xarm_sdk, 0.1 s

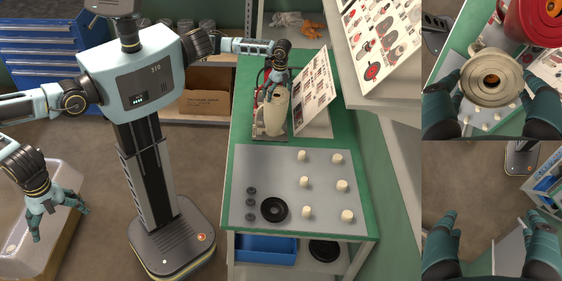R 380 -418 492, 0 0 -100, 0 100 0, 112, tips 19 -66 131, 19 66 131, -19 66 131, -19 -66 131. L 152 582 259, 0 0 -100, 9 100 0, 96, tips 19 56 131, 19 -56 132, -19 -57 131, -19 57 132. Base. Camera 1029 -362 1284, -58 38 -72, 58 81 -4
right.set_servo_cartesian([379.8, -418.2, 491.7, 179.9, -0.1, 180.0])
right.set_gripper_position(850)
right.move_thumb(18.6, -65.9, 131.2)
right.move_index(18.6, 65.7, 131.2)
right.move_middle(-18.6, 65.7, 131.2)
right.move_ring(-18.6, -65.7, 131.2)
left.set_servo_cartesian([151.5, 581.9, 258.8, -179.9, 0.3, 174.8])
left.set_gripper_position(732)
left.move_thumb(18.9, 56.0, 131.3)
left.move_index(18.6, -56.4, 131.6)
left.move_middle(-18.6, -56.7, 131.2)
left.move_ring(-18.6, 56.9, 131.6)
base.move(0.0, 0.0, 0.0)

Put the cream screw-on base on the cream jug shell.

right.set_servo_cartesian([380.1, -418.1, 491.6, 179.9, -0.1, 180.0])
left.set_servo_cartesian([151.1, 581.7, 256.7, -180.1, 0.1, 137.8])
left.set_gripper_position(621)
left.move_thumb(18.4, 31.6, 132.9)
left.move_index(19.6, -18.4, 131.6)
left.move_middle(-17.6, -18.7, 131.2)
left.move_ring(-17.6, 20.9, 131.7)
